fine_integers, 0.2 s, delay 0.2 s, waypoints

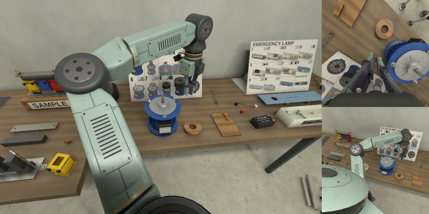R 733 11 163, 0 -1 -100, -83 55 -1, 6. Base. Camera 237 18 514, 71 16 -68, 22 -98 0
73270,1089,16297,14841,-27686,125,612,0,0,0

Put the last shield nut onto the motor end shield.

70215,11222,20127,24377,-19857,62,0,-3,-1,-1
